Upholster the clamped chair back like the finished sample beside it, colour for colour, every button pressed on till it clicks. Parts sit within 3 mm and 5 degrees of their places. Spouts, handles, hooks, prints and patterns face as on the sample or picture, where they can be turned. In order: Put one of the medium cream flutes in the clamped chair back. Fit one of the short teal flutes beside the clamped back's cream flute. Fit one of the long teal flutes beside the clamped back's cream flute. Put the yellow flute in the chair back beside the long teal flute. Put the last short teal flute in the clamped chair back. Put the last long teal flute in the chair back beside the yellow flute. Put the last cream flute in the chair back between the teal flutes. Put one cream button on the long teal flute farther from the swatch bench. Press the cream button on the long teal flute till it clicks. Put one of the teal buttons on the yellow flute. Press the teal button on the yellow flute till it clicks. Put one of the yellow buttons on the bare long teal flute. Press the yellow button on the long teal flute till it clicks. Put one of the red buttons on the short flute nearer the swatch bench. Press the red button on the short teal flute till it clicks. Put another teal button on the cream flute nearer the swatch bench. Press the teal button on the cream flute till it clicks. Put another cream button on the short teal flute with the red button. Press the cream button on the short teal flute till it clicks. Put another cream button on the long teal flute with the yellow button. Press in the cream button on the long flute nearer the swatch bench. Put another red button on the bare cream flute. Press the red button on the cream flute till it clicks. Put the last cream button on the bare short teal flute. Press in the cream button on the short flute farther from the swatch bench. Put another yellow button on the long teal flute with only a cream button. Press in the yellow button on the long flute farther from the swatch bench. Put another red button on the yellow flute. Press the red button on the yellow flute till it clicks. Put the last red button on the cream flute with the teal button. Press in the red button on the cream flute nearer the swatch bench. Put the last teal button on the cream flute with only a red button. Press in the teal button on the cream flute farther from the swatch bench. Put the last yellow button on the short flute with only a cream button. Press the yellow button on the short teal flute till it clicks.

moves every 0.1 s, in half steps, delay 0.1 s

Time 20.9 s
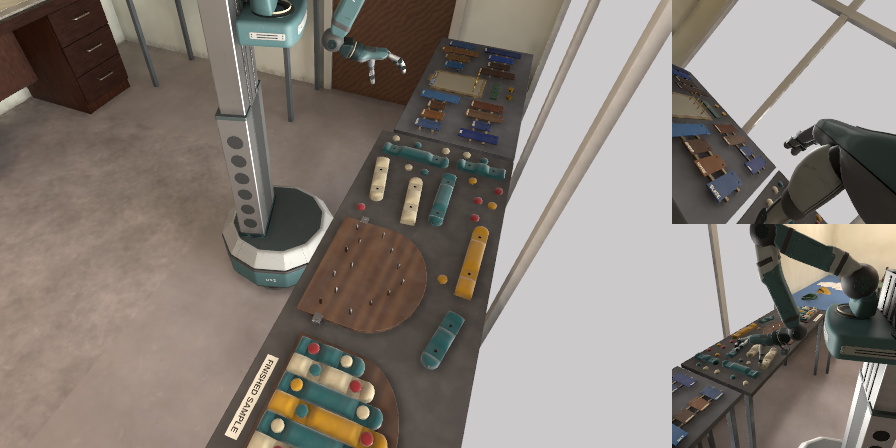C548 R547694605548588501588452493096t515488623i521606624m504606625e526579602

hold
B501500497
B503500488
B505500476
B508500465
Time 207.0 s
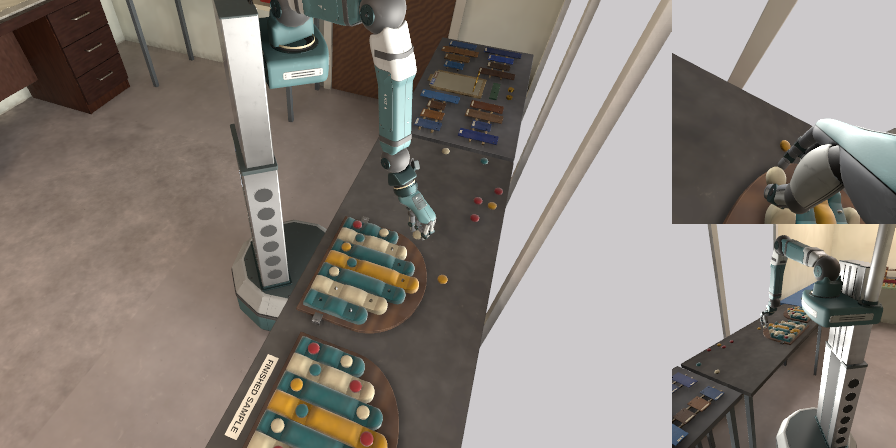C548 R559730446500600500563500423012t515529624i515568625m506544571e524592486

R436514408498520501500
R455520438498514501500
R475524468
R490516487
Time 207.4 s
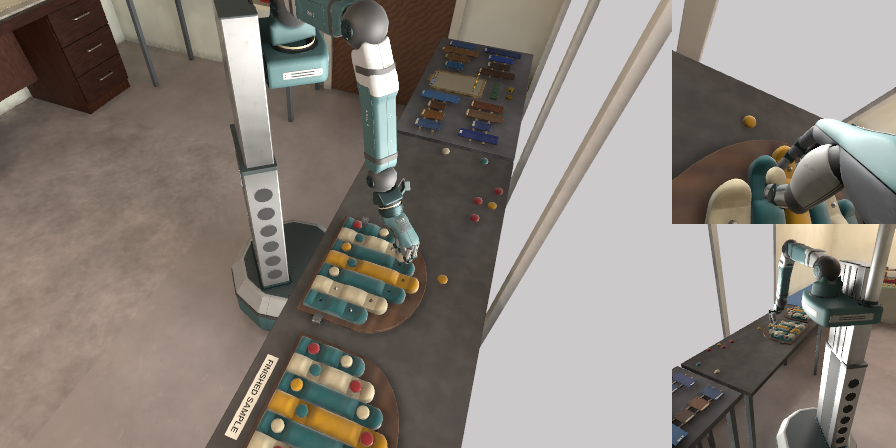C548 R548734430500600500553500415012t515529624i515568625m506544571e514597477

hold
R497500499
hold
R500502500
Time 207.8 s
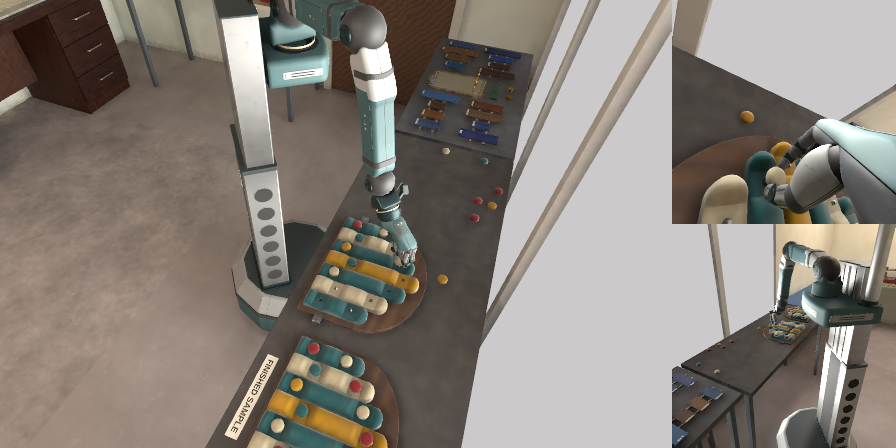C548 R547735429500600500553500415012t515529624i515568625m506544571e514600476

R501508502
R500516504t500502500i500498500
R500518504t500501500i500499500
R501514502t500499500i500501500
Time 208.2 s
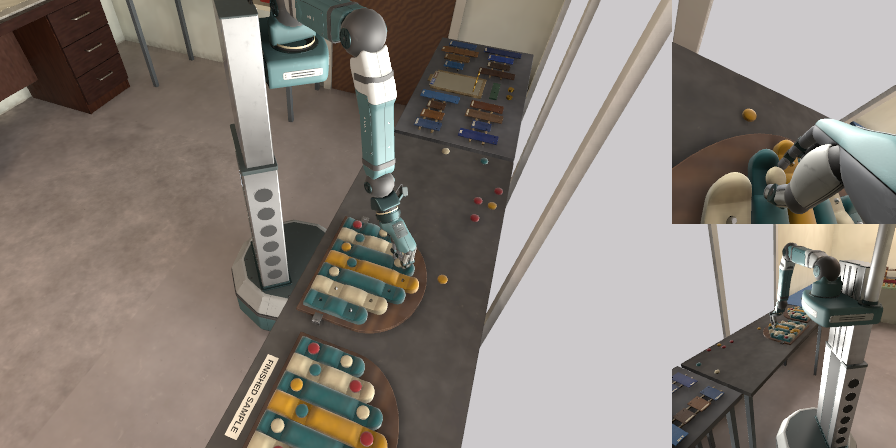C548 R547738429500600500553500415013t515529624i515568625m506544571e514601476

Rt500497500i500503500
R500500500t500499500i500500499
R499494498t500498500i500502500
R499486498t500505500i500495500m500500504
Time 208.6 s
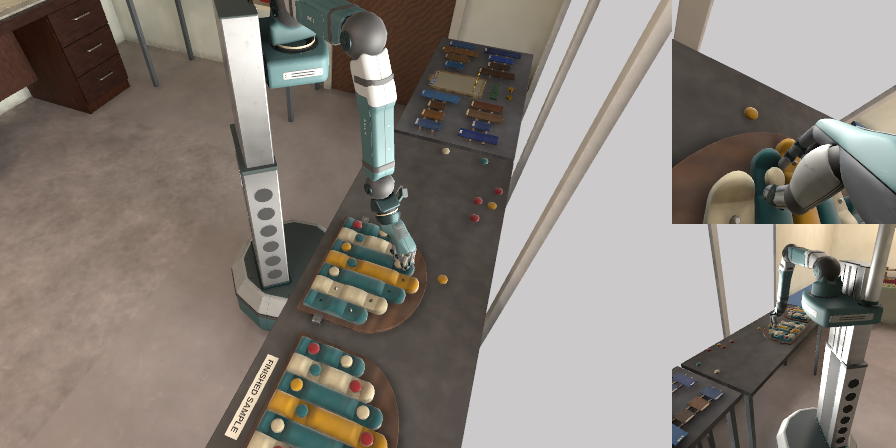C548 R547739429500600500553500415014t515527624i515569625m506544571e514603476

R499486498i500491501
R502492499i501489500m500500503
Rt499504500i500495500
Rt500502499i500498499
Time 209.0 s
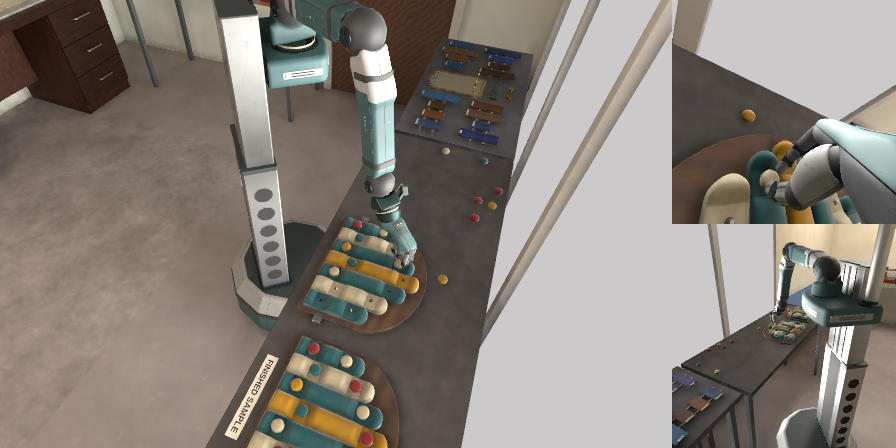C548 R547736429500600500553500415005t516532624i516561625m506544574e514601476

Rt500502499i500498499m500500498
Rt500501500m500499500
Rt500501500m500500498
Rm500500498
Rt500502499i500499500
R498504501t501505499i501495499m500500497
R498512501t501508498i501493498m500500497
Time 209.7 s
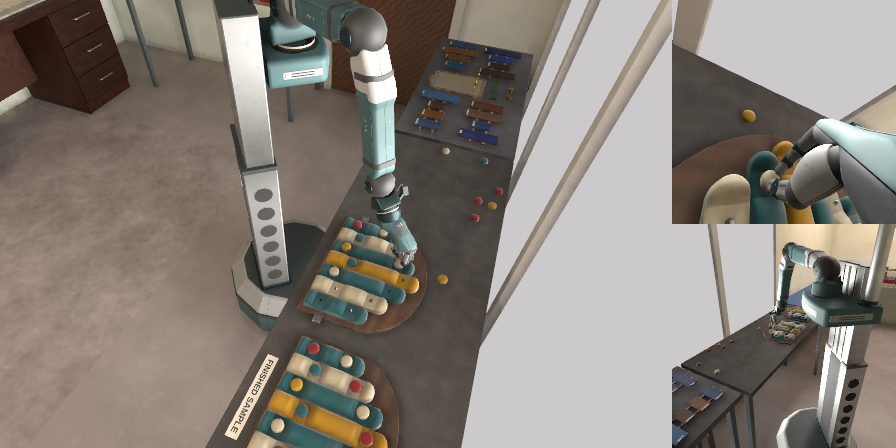C548 R547737429500600500553500415001t515535624i516558624m507544572e514601476

R500522500i501493498m500500497
R500534500t500506498m500500497
R499536503m500500497
R499536503m500500497
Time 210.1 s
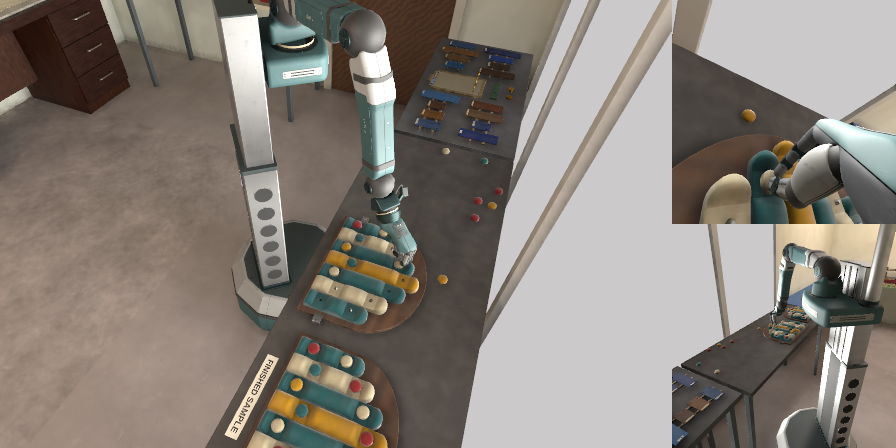C548 R547737428500600499553499415000t516537623i516555624m507544568e514602476

R499536503503500501500m500500497
hold
R498534504m500500498
R498520504t500502500i500500499m500500501
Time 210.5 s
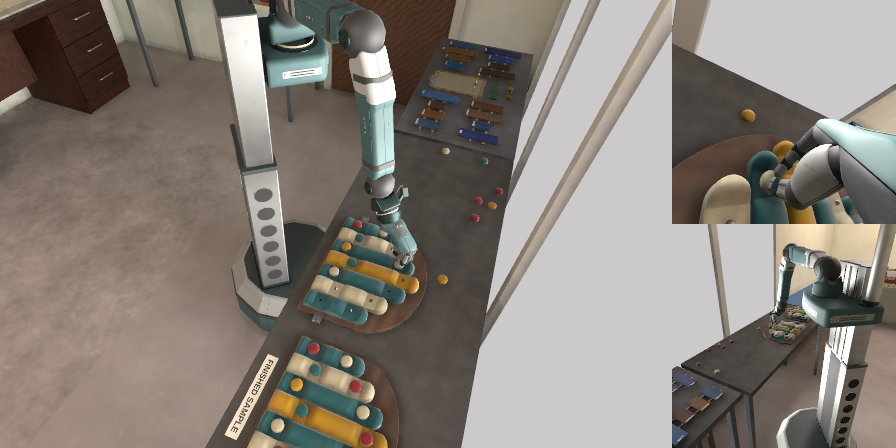C548 R547737428500600499552499415000t516537623i517554624m507544565e514602476

R498504504t500493501i499510501m500501504
R499484503t500485502i499517502m500498506
R503466505t500484501i499518502m499499507
R528464528500492500500i499510501
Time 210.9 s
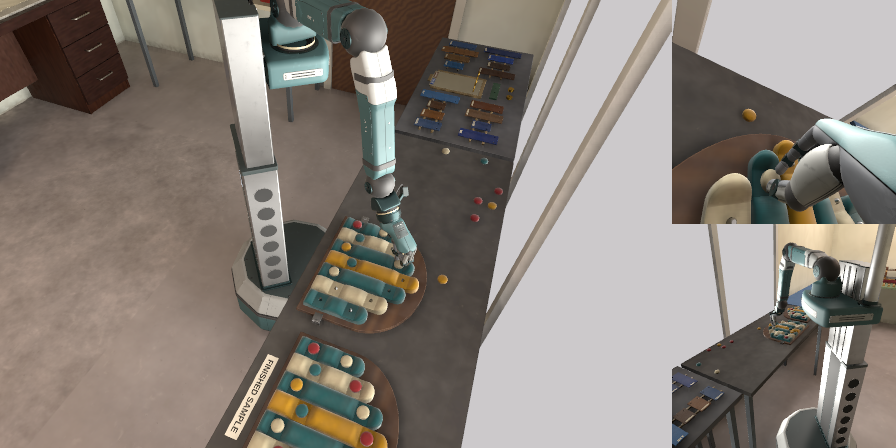C548 R547736429500600500552500415007t516531624i516563625m507544568e514600476

R561472555500484500500m500501503
R583482572500478500500m500500502
R591488582500476500500m500500502
R595490586500474500500
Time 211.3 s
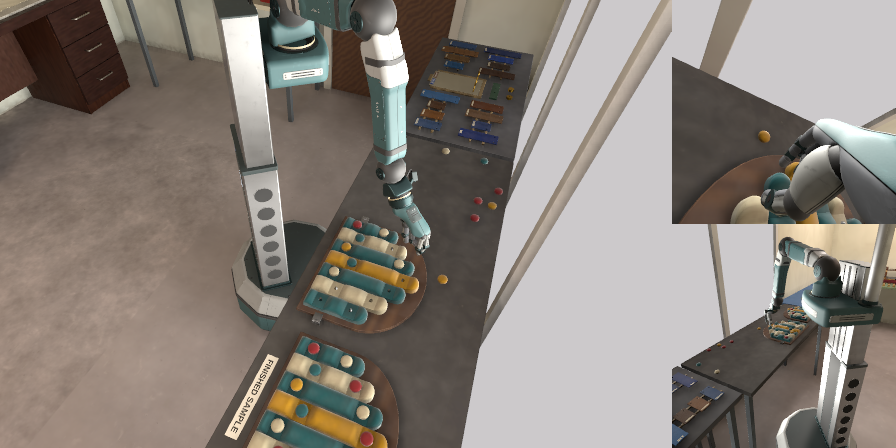C548 R558730439500600500561500421022t516521624i515573626m506543573e520594482

R595492589500474500500
R596496590500474500500
R594498591500474500500
R595500593502476499500
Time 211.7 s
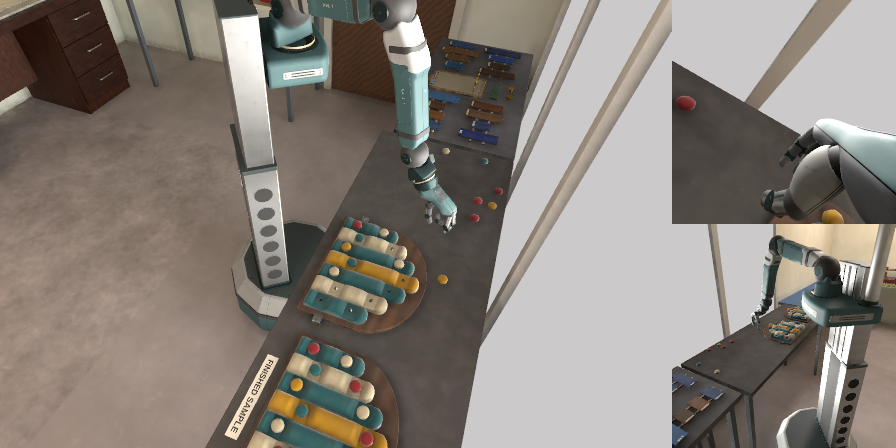C548 R578728457499600500575500434022t515521624i515573626m506543574e532593493

R593502594502476499500
R591504595500476500500
R589506594500476500500
R590508596501478497500
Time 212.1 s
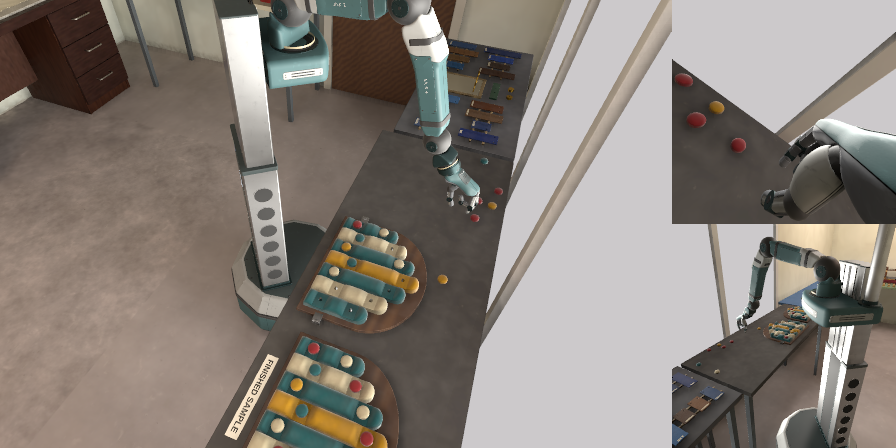C548 R598729477499600500586501449022t515521624i515573626m506543574e541595506

R589512594501478497500
R578526584500480500500
R562542568500484500500
R537548541
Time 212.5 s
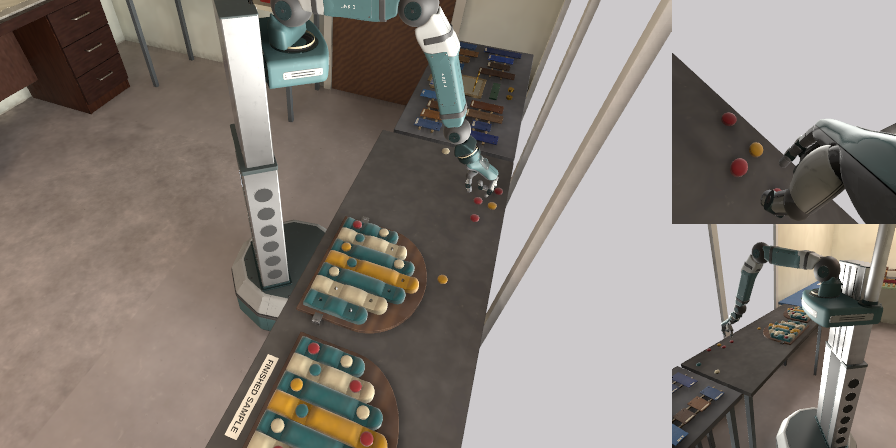C548 R616732496499600500593501464022t515521624i515573626m506543574e549602518

R514542517
R503524505
R501508502499500498500
hold
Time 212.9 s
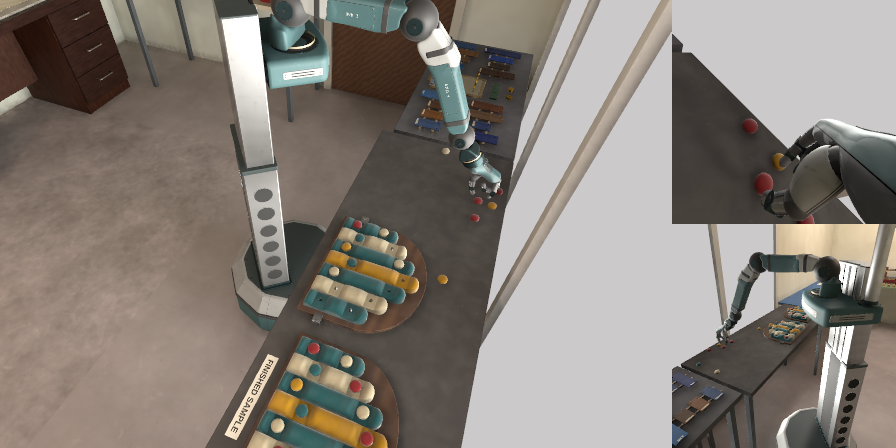C548 R621740501500600500595501468022t516521624i515573626m506543574e551612521

hold
R498516501
R499532503t499504501i500494500
R499532503
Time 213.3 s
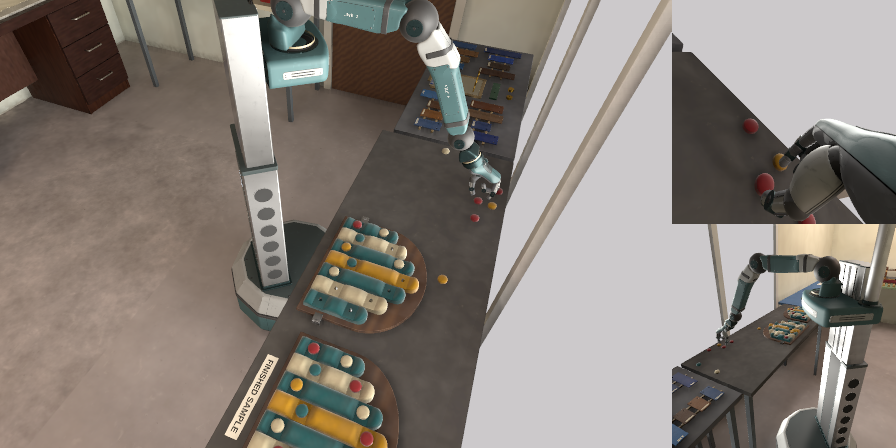C548 R621742501500600500595500468022t516521624i515573626m506543574e551613521

R500522500t500504500i500494500
R500512500t500505500i500494500
R500504500t500505500i500494500
Rt500502500i500494500
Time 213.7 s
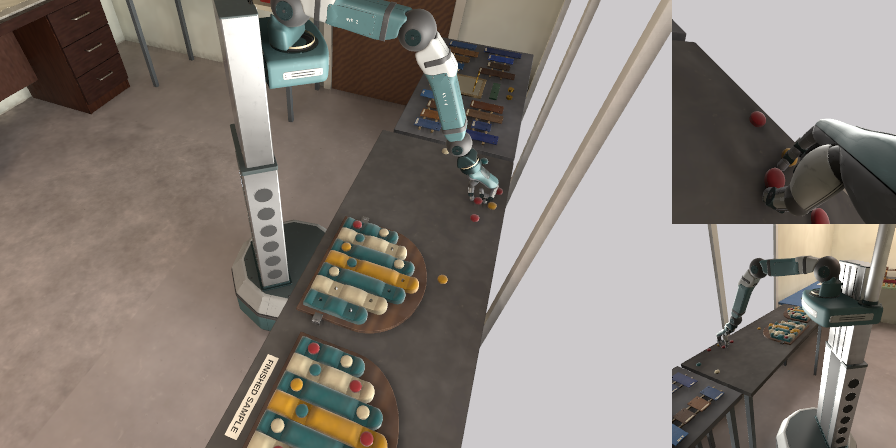C548 R621747501500600500595500468015t515525625i515567626m506543574e551618521

Rt500502499i500496499m500500499
Rm500500498
Rm500500497
R497502499
R497492499
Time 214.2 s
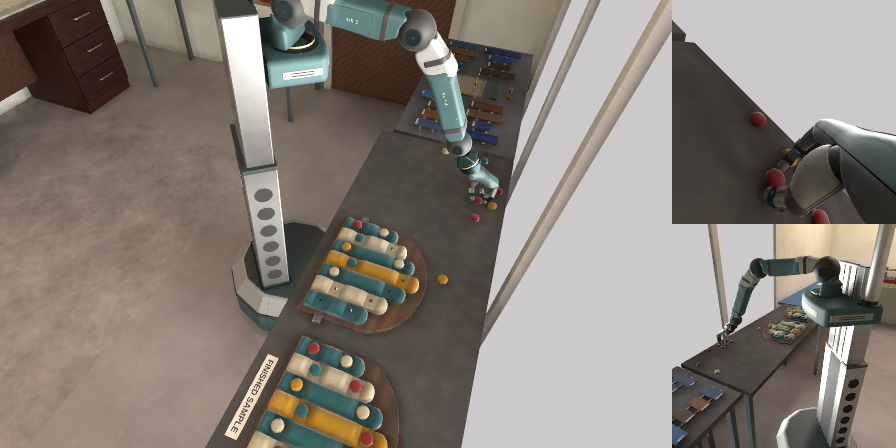C548 R622747502501600500595499468014t515526624i515565626m506543573e551618521

R497476499
R499450498
R493434495
R466436469501506502500
